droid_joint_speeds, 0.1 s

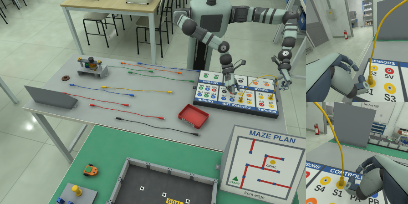R joints 105 -3 62 72 45 29 25, 654 86 88, 36 52 -77, 88 -47 9, 8, tips 20 25 89, 15 55 92, 5 37 54, -9 36 48. L joints 106 63 62 94 22 13 -22, 637 309 92, 37 -54 -76, -87 -48 -8, 9, tips 18 -24 89, 16 -54 91, 5 -38 54, -9 -35 48. Torso joints 643. Base. Camera 1501 -326 925, -68 -6 -73, -2 100 -5

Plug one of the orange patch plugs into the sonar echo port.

[0.35, 0.28, 0.05, 0.22, 0.24, -0.53, -0.51, 0.82, 0.000, 0.000, 0.000, 0.000, 0.000, 0.000, 0.000, -0.001, 0.010, 0.000, -0.005, 0.014, 0.53, -0.16, -0.01, 0.17, 0.94, 0.02, -0.01, 0.84, 0.000, 0.000, 0.000, 0.000, 0.000, 0.000, 0.000, 0.006, 0.015, 0.000, 0.004, 0.014, 0.006, 0.000, 0.000, 0.00]
